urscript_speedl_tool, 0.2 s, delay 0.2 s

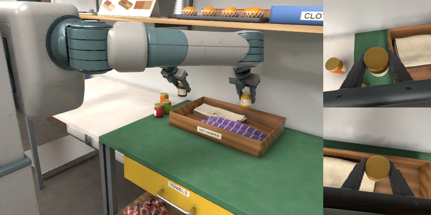R 435 391 1163, 37 82 43, 76 0 -66, 51. L 132 388 1301, 44 71 55, 78 0 -63, 51. Base. Camera 529, 1 36 93, 100 -3 0

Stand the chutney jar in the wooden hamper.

speedl(in_tool([0.000, 0.131, 0.061, -0.05, 0.02, 0.07]), a=5) # right
rq_move(165) # right
speedl(in_tool([-0.057, 0.147, 0.014, -0.02, 0.00, 0.02]), a=5) # left
rq_move(165) # left
set_base([0.000, 0.000, 0.00])
